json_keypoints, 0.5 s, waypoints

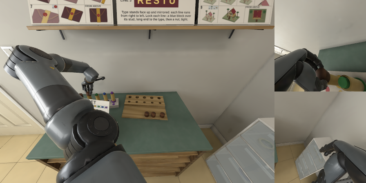R 543 -204 431, 0 0 -100, 100 0 0, 96, tips 17 -13 122, 29 106 123, 6 107 125, -18 107 121. L 161 806 161, -23 -3 -97, 18 -98 -2, 31, tips 16 -25 123, 26 -72 124, 6 -72 124, -14 -42 56. Base. Head 52 37. Camera 104 69 636, 49 63 -60, 79 -62 0
{"right": {"points": [543.5, -204.3, 550.8, 485.4, -204.2, 430.9, 601.4, -204.4, 430.8], "thumb": [16.8, -12.7, 121.9], "index": [29.1, 106.0, 123.5], "middle": [5.6, 107.0, 124.6], "ring": [-18.0, 106.8, 121.1]}, "left": {"points": [188.8, 809.0, 277.3, 165.5, 780.6, 160.3, 156.1, 830.5, 161.0], "thumb": [16.4, -24.7, 122.9], "index": [25.8, -72.0, 124.3], "middle": [5.6, -71.9, 124.1], "ring": [-13.5, -42.4, 56.4]}, "base": [0.0, 0.0, 0.000], "head": [0.908, 0.647]}

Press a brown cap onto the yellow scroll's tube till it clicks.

{"right": {"points": [543.5, -205.3, 550.4, 485.5, -205.2, 430.4, 601.5, -205.4, 430.4]}, "left": {"points": [172.5, 806.1, 274.9, 155.8, 786.6, 156.3, 149.0, 822.4, 157.0], "thumb": [19.5, -52.5, 113.1], "index": [24.8, -56.9, 120.4], "middle": [5.6, -57.8, 119.1], "ring": [-13.4, -42.5, 56.3]}, "base": [0.7, 0.1, -0.001]}
